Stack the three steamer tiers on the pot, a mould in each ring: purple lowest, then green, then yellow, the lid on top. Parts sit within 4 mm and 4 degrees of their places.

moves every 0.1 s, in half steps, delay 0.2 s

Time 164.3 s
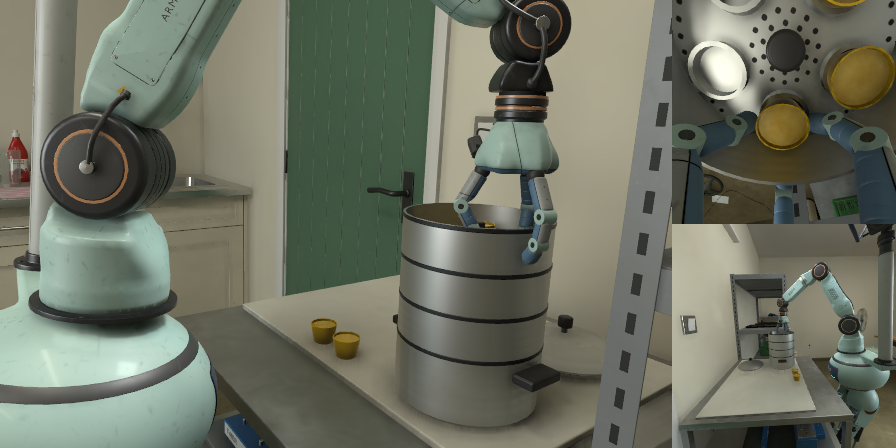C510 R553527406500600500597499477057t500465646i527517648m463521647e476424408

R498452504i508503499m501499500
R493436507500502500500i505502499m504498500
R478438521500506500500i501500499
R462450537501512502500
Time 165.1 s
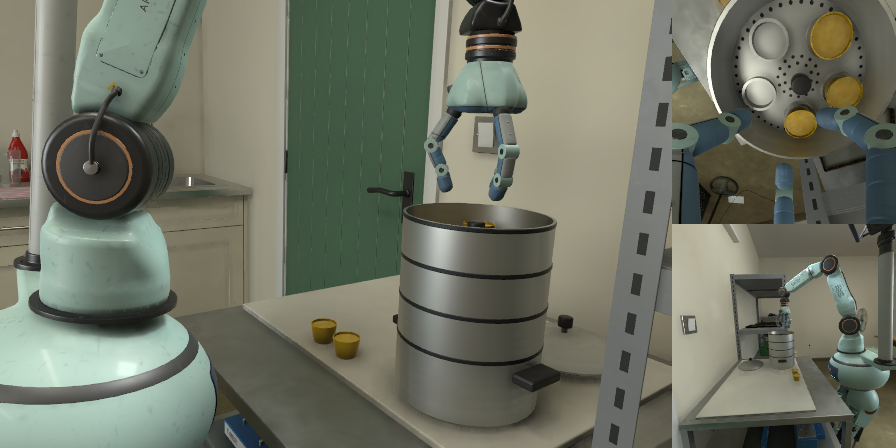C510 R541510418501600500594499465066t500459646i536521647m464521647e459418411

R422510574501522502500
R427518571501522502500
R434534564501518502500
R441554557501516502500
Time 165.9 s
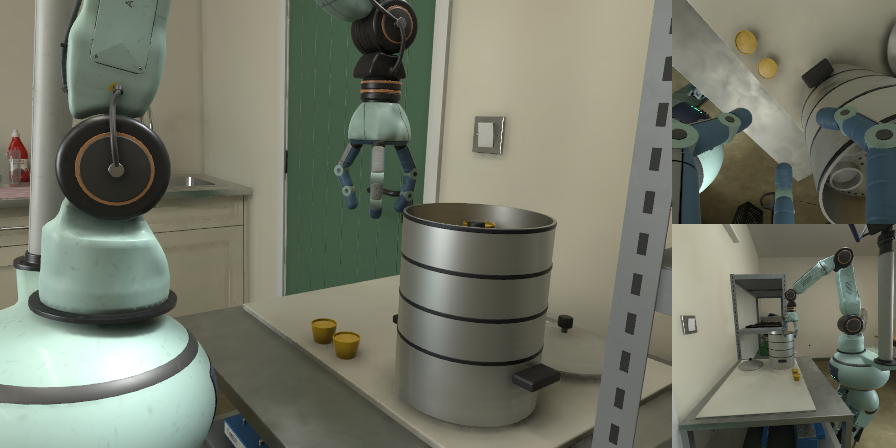C510 R512528445500600500580500440066t500459646i536521647m464521647e449415413

R462596534502510499500
R462596534502510499500
R462596534502510499500
R462596534503510501500
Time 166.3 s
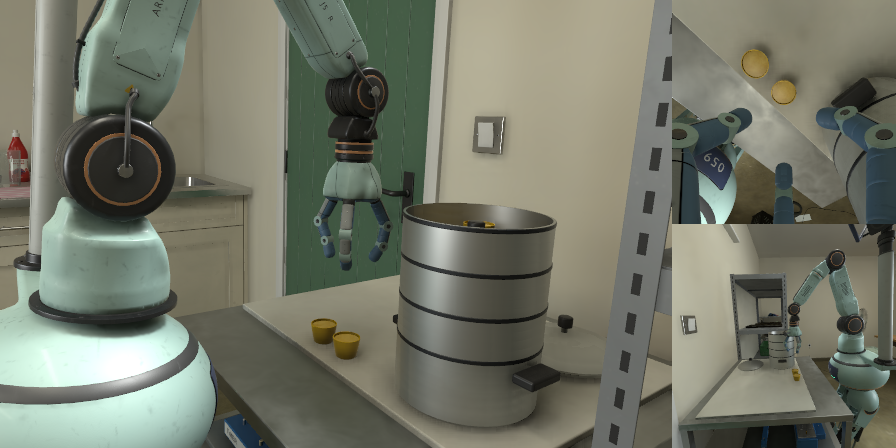C510 R504549453500600499575499434066t500459646i536521647m464521647e459419422

R467584531503508501500
R471574526500508500500
R481550519500506500500
R489532512
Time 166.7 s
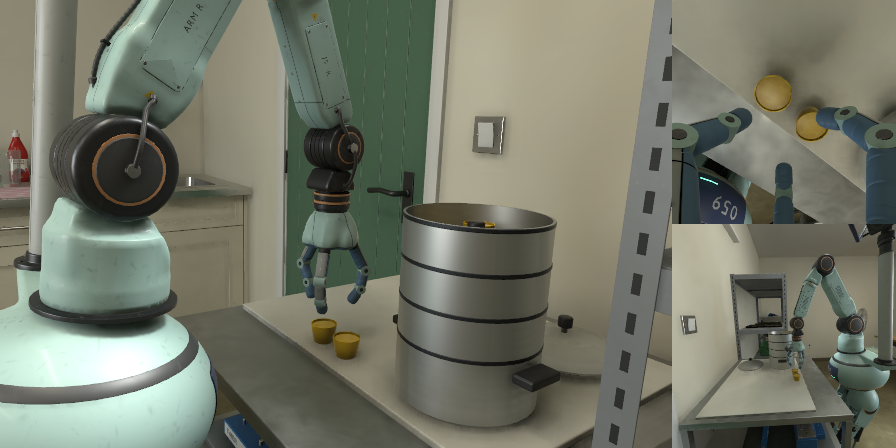C510 R497569459500600499570500429066t500459646i536521647m464521647e470427435

R493516504
hold
hold
hold
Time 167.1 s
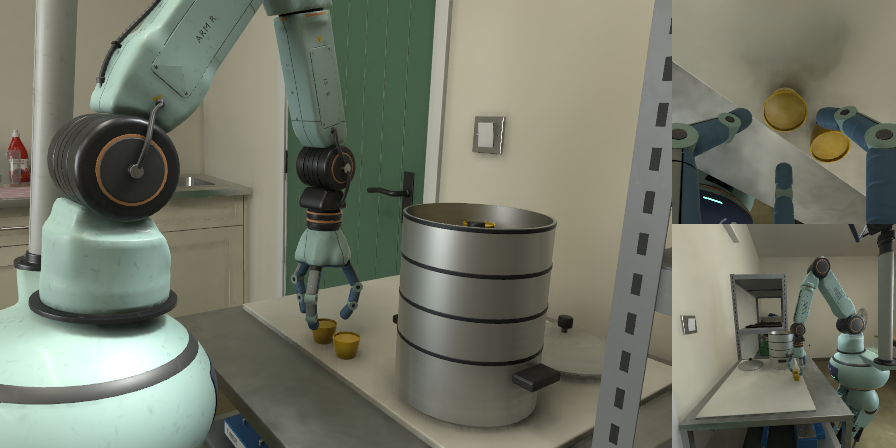C510 R495573461500600500569500428066t500459646i536521647m464521647e473430439

R503516501
R503530501
R503530501
R503524501
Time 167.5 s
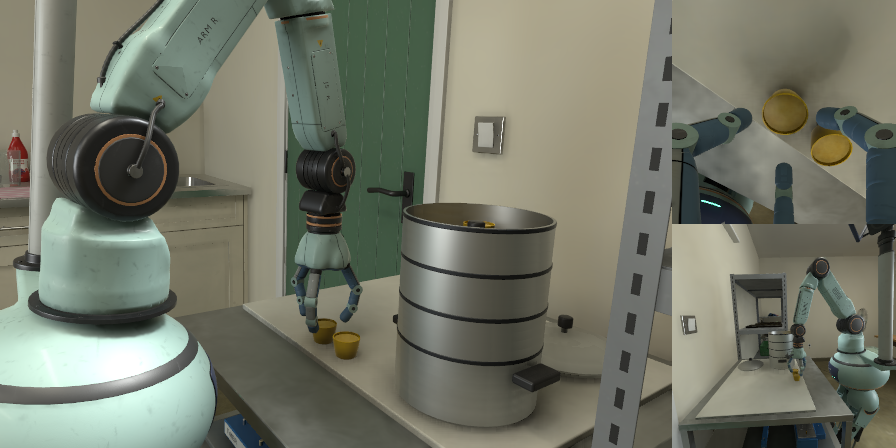C510 R495576461500600500569500428066t500459646i536521647m464521647e475432441

R500514500
R500504500
hold
hold
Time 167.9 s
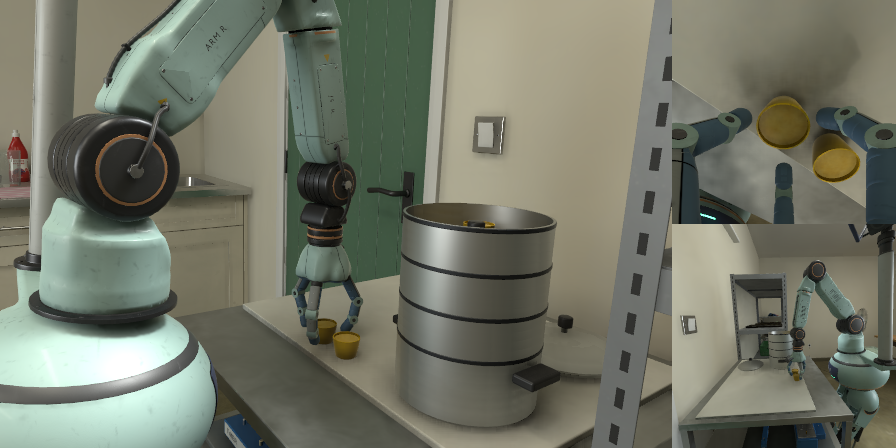C510 R496580461500600500569500428066t500459646i536521647m464521647e477434443

Rt500505501i496498501
Ri498499501
Rt500505500i498499501
Rt500503500i497498501
Rt500502500i496498500
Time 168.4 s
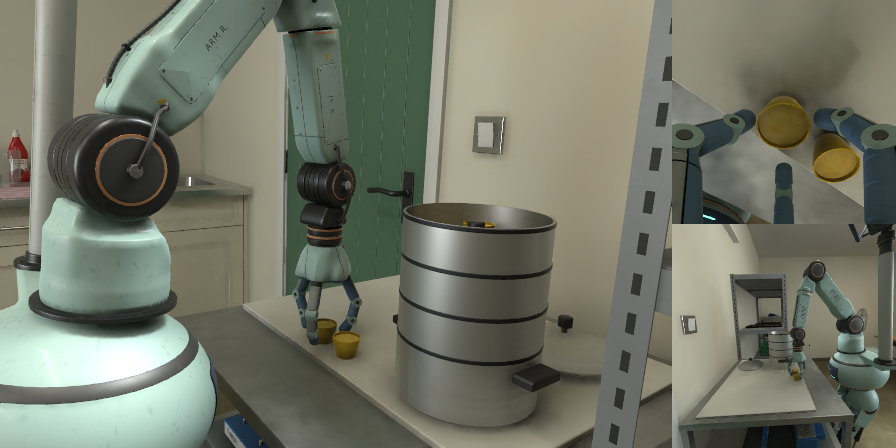C510 R496580461500600500569500428062t500464647i534519647m464521647e477434443

Ri496498500
Ri496497500
Ri496498500
Ri496498500
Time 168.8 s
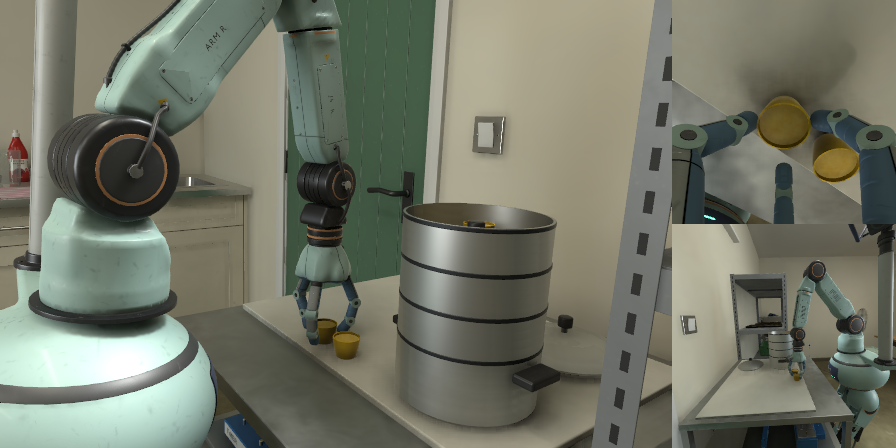C510 R496580461500600500569500428057t500466647i530517648m464521647e477434443

Ri495497499
Rt500501500i495497499
Rt500502499i496497499
R500498500500502500500t500503499
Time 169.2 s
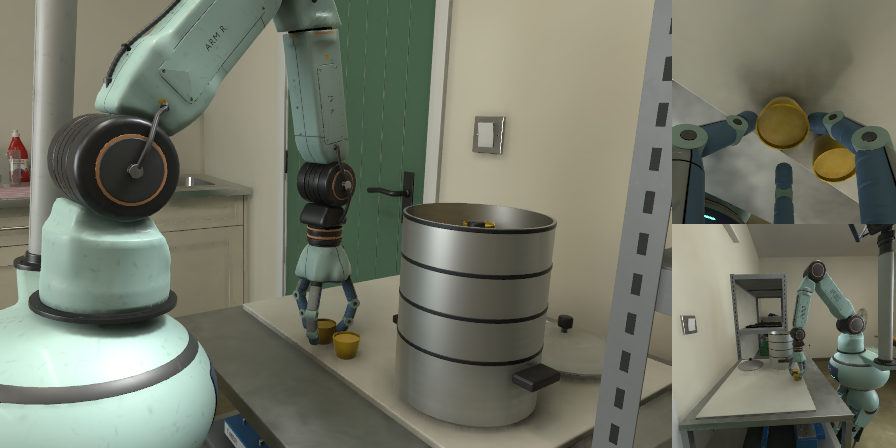C510 R496580461500600500569500428055t500465647i526516648m464521647e477434443

R502488496t500504498
R506474491500504500500
R512452485500506500500t500504499
R516432478500510500500
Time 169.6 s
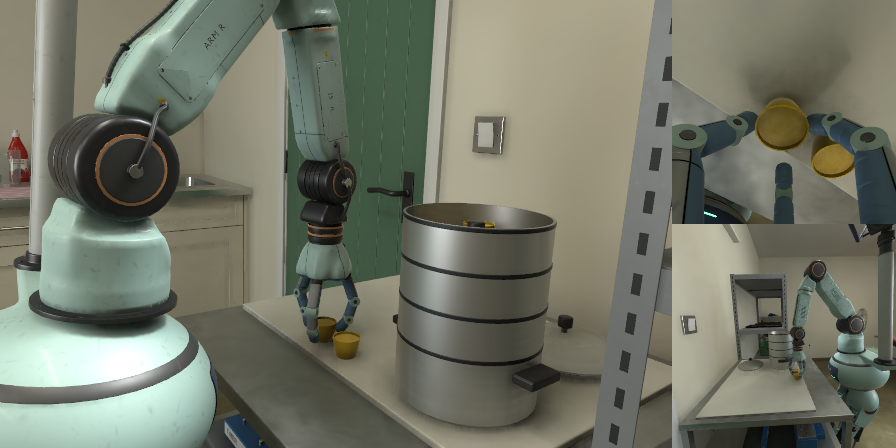C510 R496577460500600500568500427054t500466646i525516648m464521647e476432440

R521412470500512500500
R524402468500512500500
R526400467500514500500
R526400467498514501500
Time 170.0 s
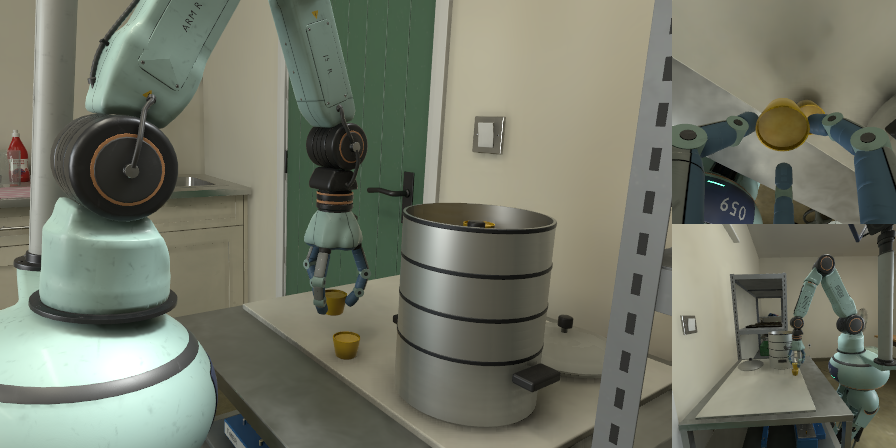C510 R501558454500600501562500422054t500467646i525517648m464521647e464422427

R527398468498514501500
R529400467498514501500
R528402465497514499500
R528400463497516499500
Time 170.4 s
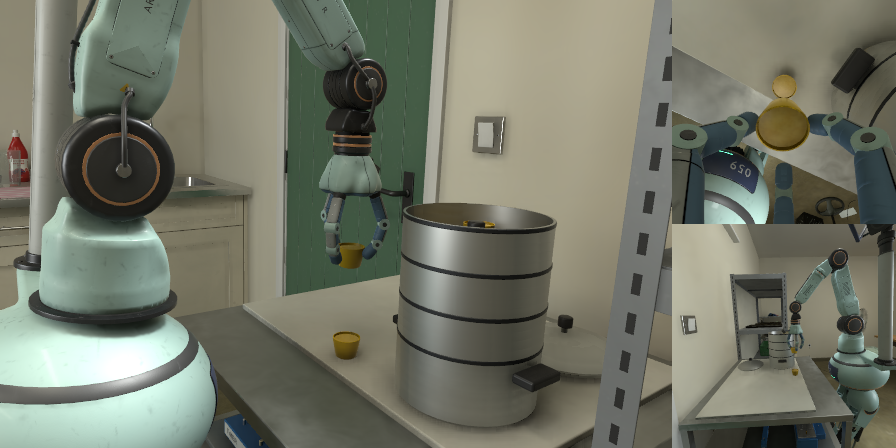C510 R507536447500600501553501415054t500467646i525517648m464521647e450416415

R532404458500518500500
R539412453500520500500
R545434445498524501500
R553454435498528501500
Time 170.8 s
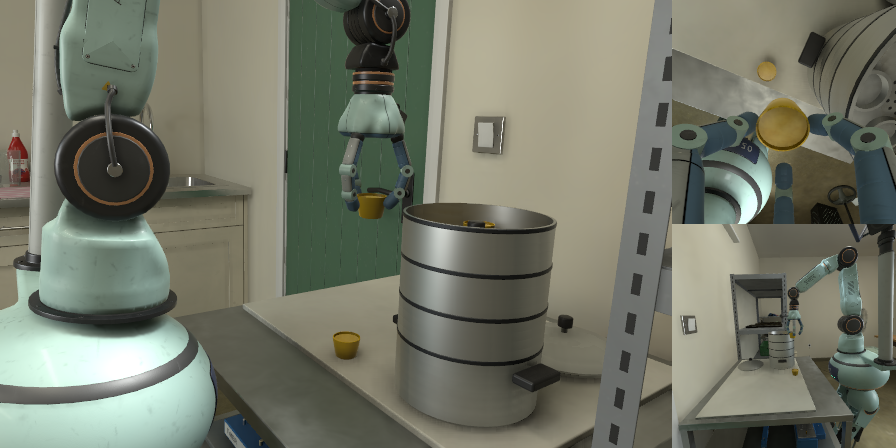C510 R513515437500600501541501409054t500467646i525517648m464521647e441414409

R556484428498528501500
R557512425497530499500
R549532433499528498500
R541542445499522498500
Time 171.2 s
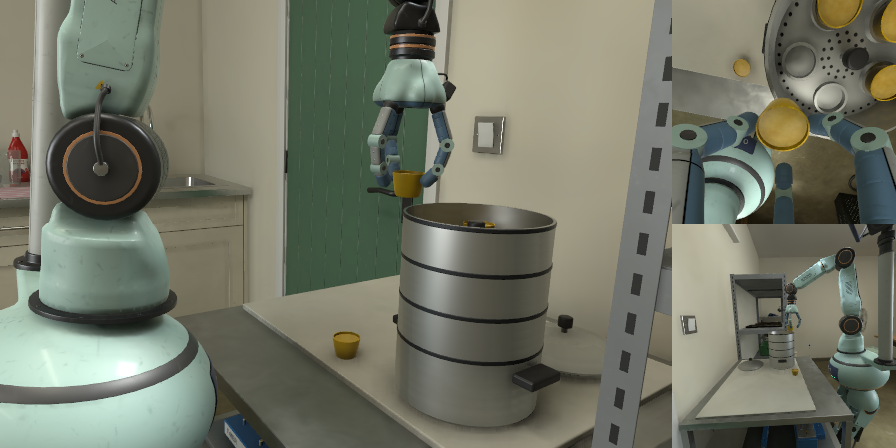C510 R525510422499600501520501402054t500467646i525517648m464521647e446415410

R527536464497514499500
R516526480497508499500
R507512493499504498500
R501504497
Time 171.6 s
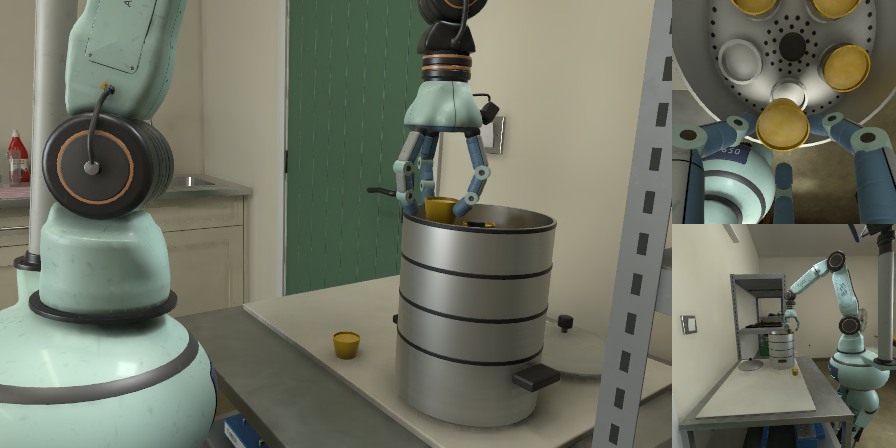C510 R532517413500600500508500400054t500467646i525517648m464521647e455416410

hold
R500500500
R501504502
R503518501
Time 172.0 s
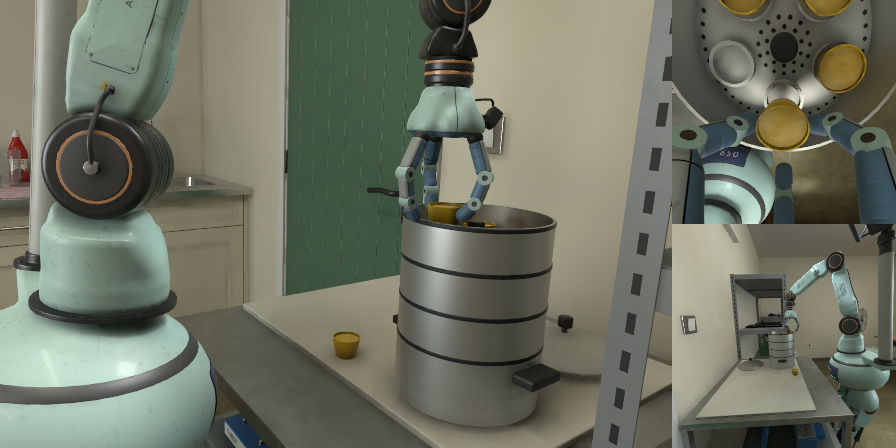C510 R532518413500600500508500400054t500467646i525517648m464521647e455416410

R503532501
R501536502
R501536502
R500526500
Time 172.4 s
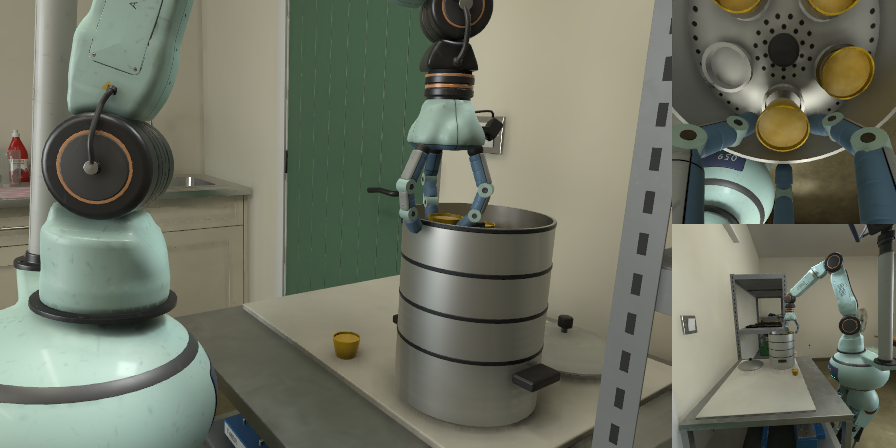C510 R533524413500600500508500400054t500467646i525517648m464521647e458417410

R500516500
R500508500
hold
hold
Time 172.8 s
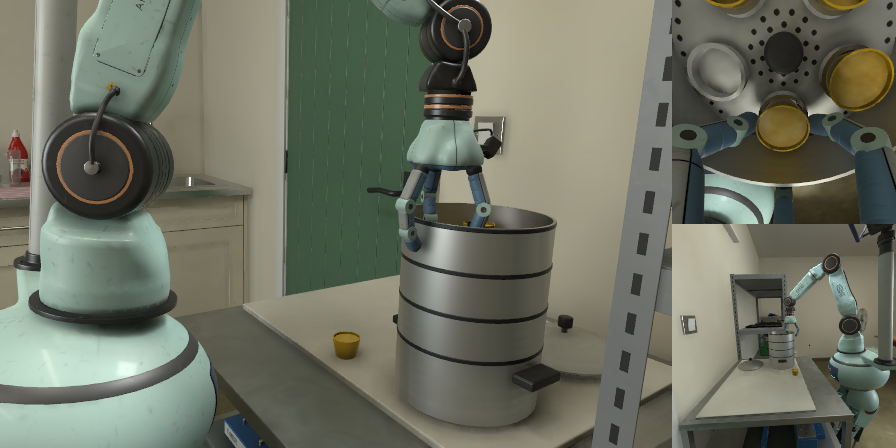C510 R533528413500600500508500400054t500467646i525517648m464521647e460418410

Rt500499500i498497499
R500498500t500499500i499499500
R500496500i501501500m499501500
R500494500t500498500i503502500m497502500
R498486504500502500500t500496500i505503500m495503500
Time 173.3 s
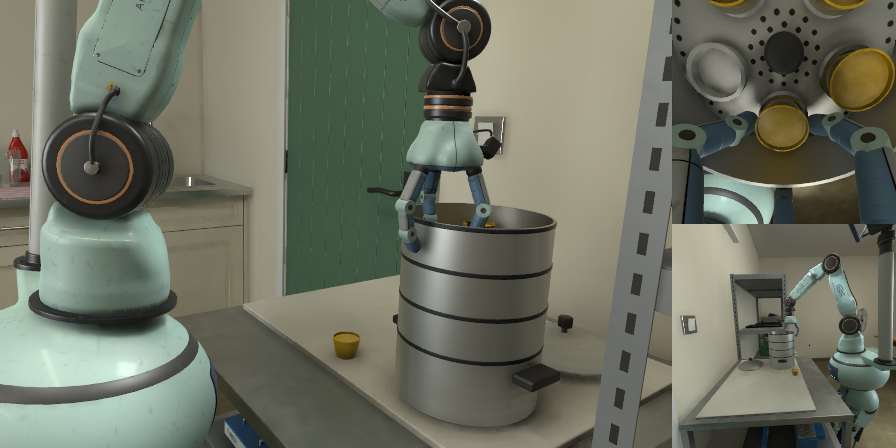C510 R533528413500600500508500400055t500465646i525517648m464521647e460418410

R492476510500504500500t500494500i511505499m497501500
R484458520500508500500t500496500i508503499m501499500
R476446530500512500500m504498500
R464444544500518500500i502500499
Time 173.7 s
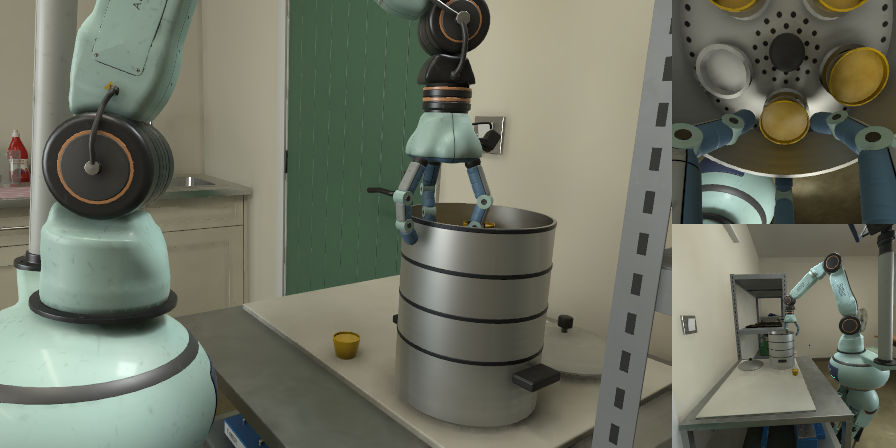C510 R532524415500600500505500400066t500460646i532520648m461522647e455417410

R453454556501524502500
R444472567501530502500
R442496573500532500500
R445520569500530500500
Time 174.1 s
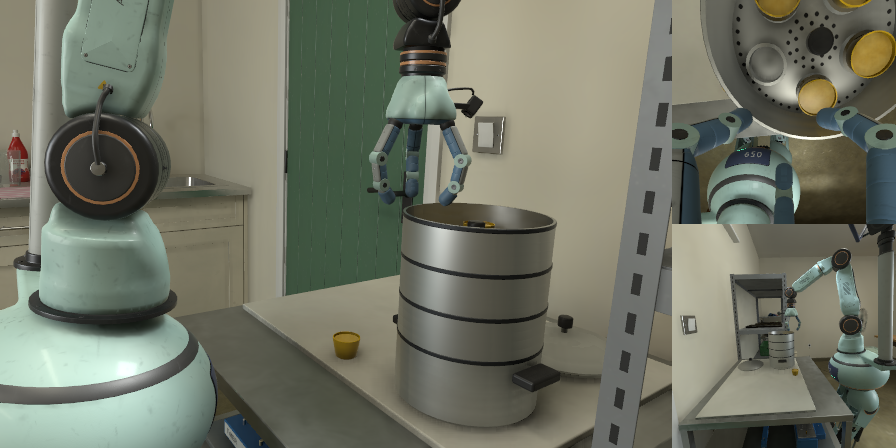C510 R523512425500600500489500401066t500460646i536521646m464521647e444414410

R449540561501526502500
R459564550501522502500
R472582537503516501500
R478596529503512501500
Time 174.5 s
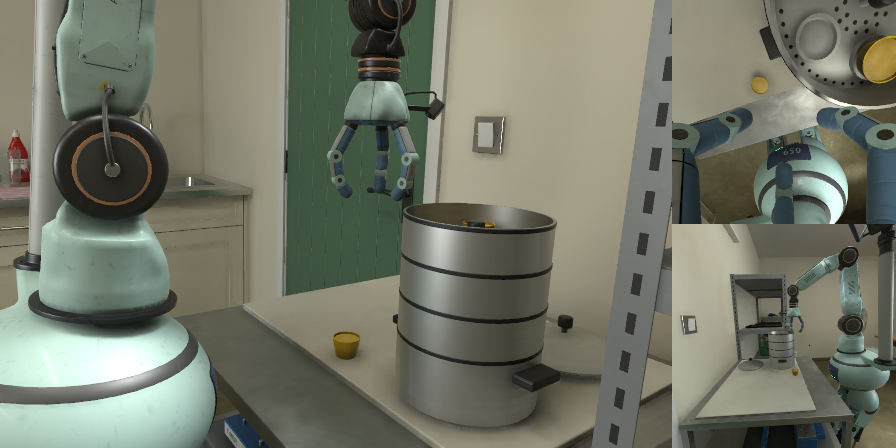C510 R511518440500600499469499405066t500460646i536521646m464521647e442414410

R481600522503510501500
R483602518500508500500
R485600517500506500500
R485604517502506499500
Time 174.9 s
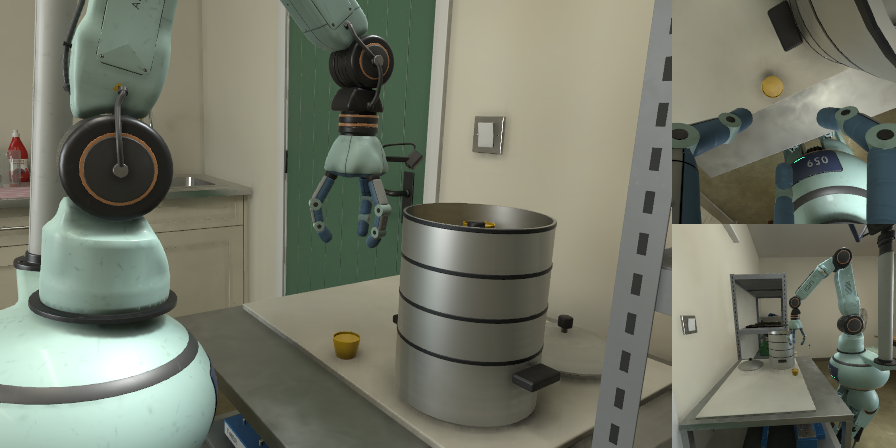C510 R506540446500600500460500408066t500460646i536521646m464521647e454417417

R488600515502508499500
R489590512502506499500
R491578508502504499500
R494554506
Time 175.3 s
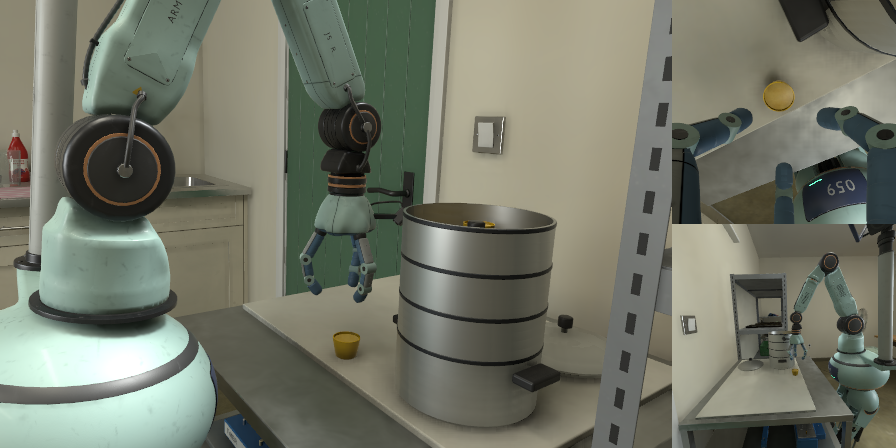C510 R503562449500600500455500411066t500460646i536521646m464521647e470425428

R496532505500502500500
R498516501
hold
hold
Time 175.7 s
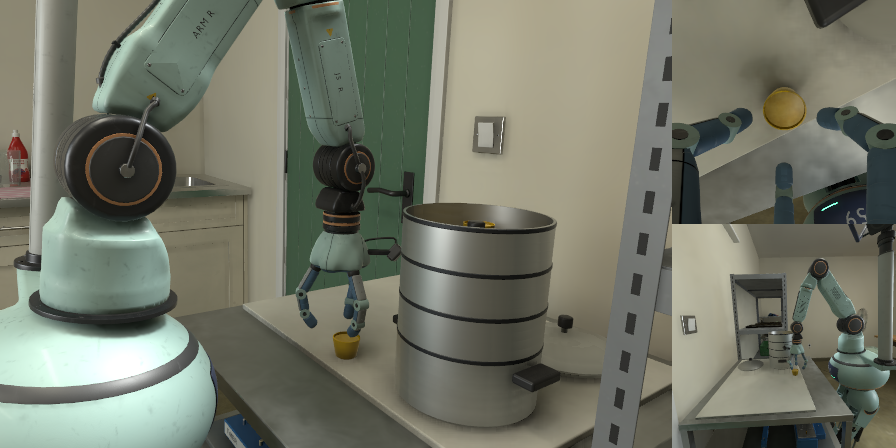C510 R502573451500600500453500412066t500460646i536521646m464521647e476430433

hold
R499514498
R499530498
R500532500
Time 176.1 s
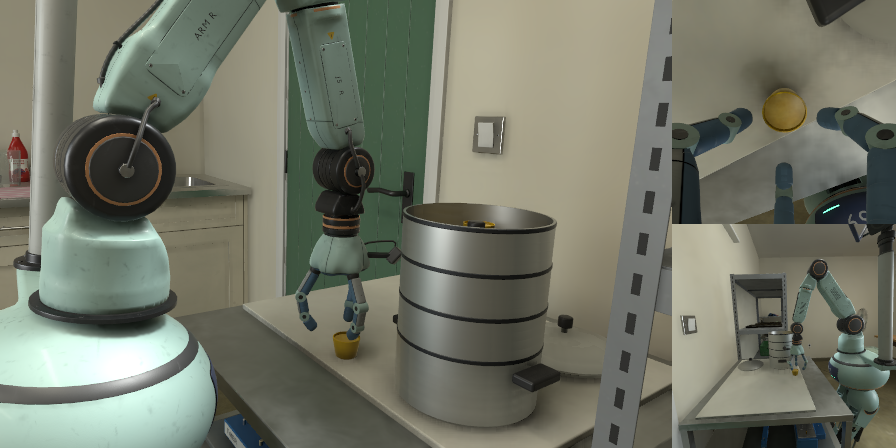C510 R502574450500600500453500412066t500460646i536521646m464521647e477430434

R500526500
R500514500
hold
hold
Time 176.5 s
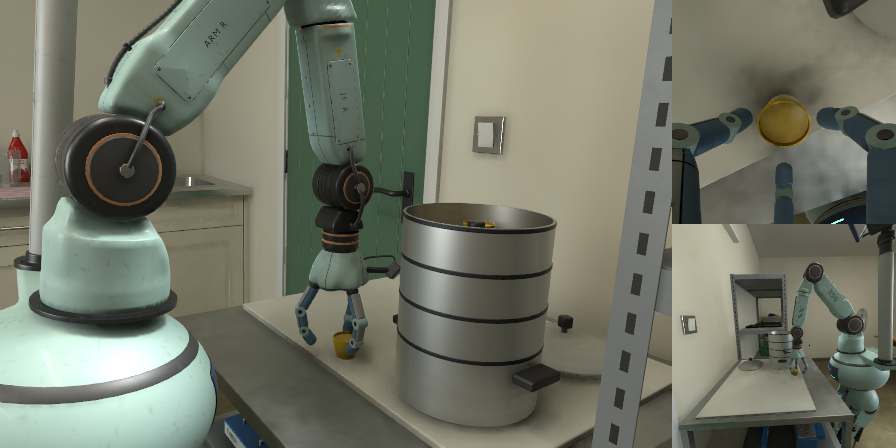C510 R502580450500600500453500412066t500460646i536521646m464521647e482434436

Rt500505501i497498501
Rt500505500i498498501
Rt500506500
Ri497498501
Ri497498501
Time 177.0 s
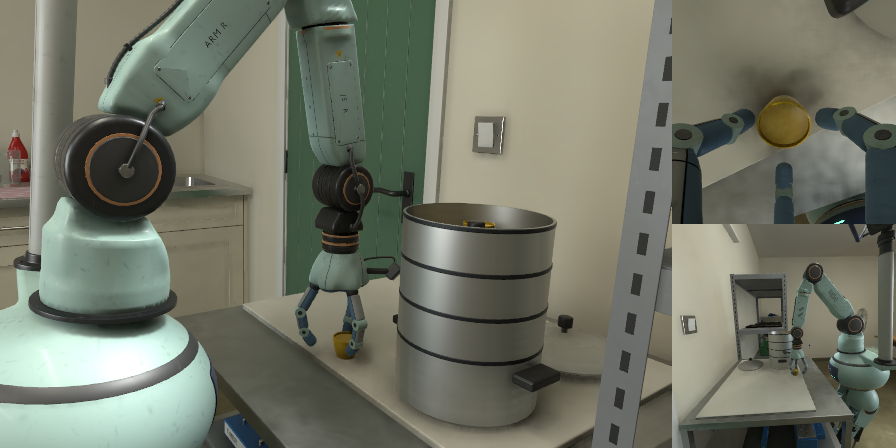C510 R502580450500600500453500412062t500464647i534520647m464521647e481434436

Ri496498500
Ri496498500
Ri495498500
Ri496498500
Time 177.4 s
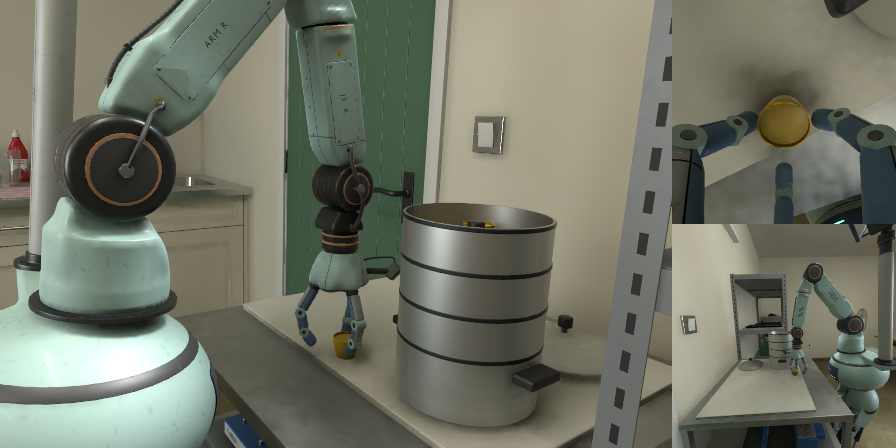C510 R502580450500600500453500412058t500466647i531518648m464521647e481434436

Ri496497500
Ri495497499
Ri495496499
R500498500t500501500
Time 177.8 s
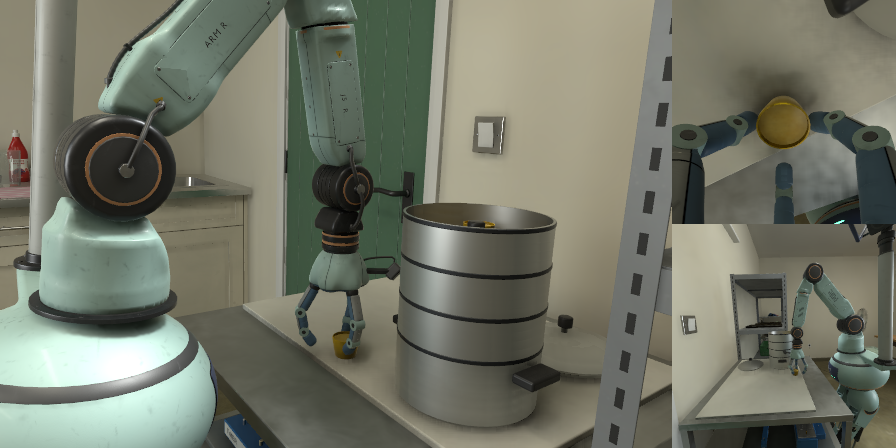C510 R502580450500600500453500412055t500466647i527516648m464521647e481434436

R500488500t500502500
R500472500t500504500
R500446500t500505499
R502422499
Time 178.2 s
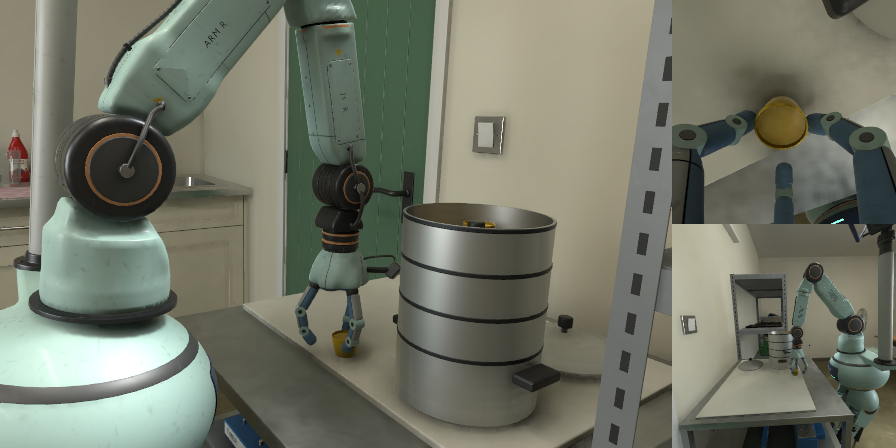C510 R502578450500600500453500412055t500465647i525515648m464521647e479432435

R505402497
R508392495500504500500
R516388492500508500500
R526390488498510501500
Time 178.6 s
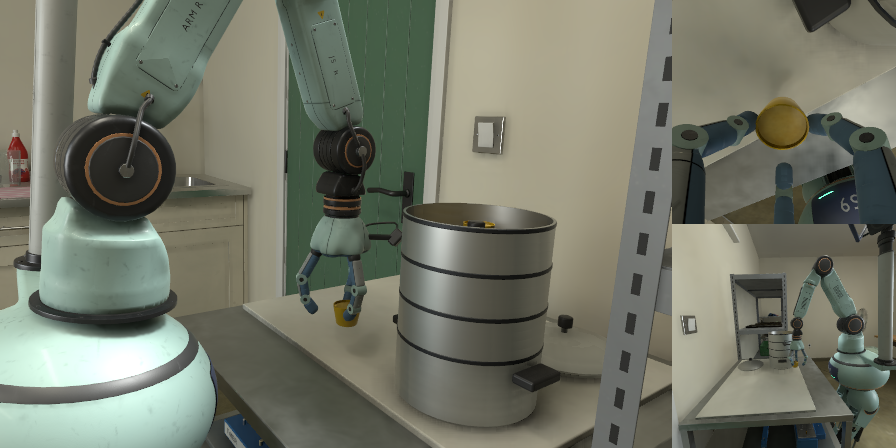C510 R503559450500600500453500412054t500466647i525516648m464521647e463421424

R534388486498512501500
R534392483500514500500
R536394482500514500500
R537394481498514501500
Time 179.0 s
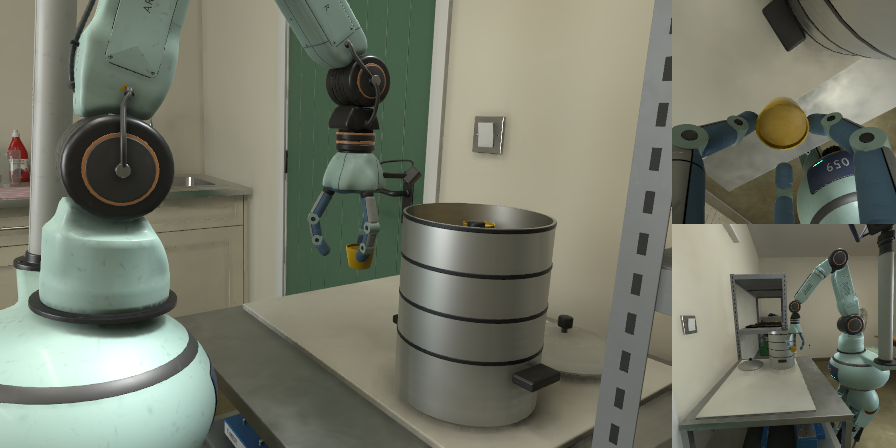C510 R508534447500600500446500416054t500466647i525516648m464521647e449415414

R543404477498516501500
R550422475498520501500
R560456468498524501500
R565490465500524500500
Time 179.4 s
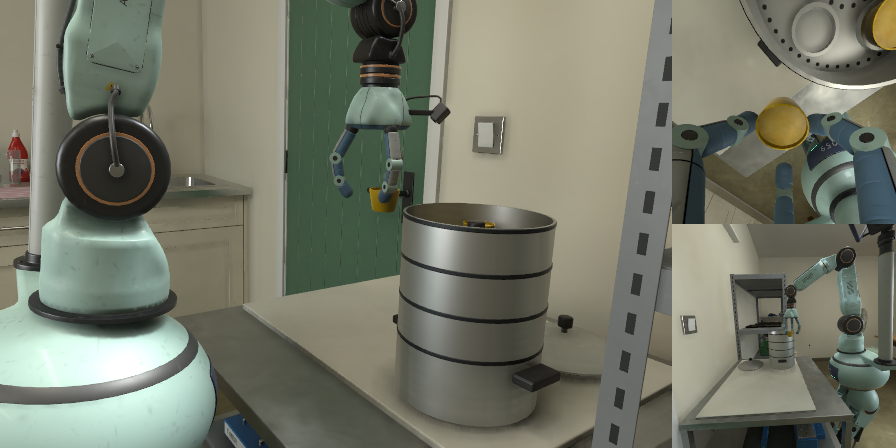C510 R517512442500600500436500423054t500466647i525516648m464521647e444414411

R559524469500522500500
R546544475500518500500
R526542485499512498500
R510530493
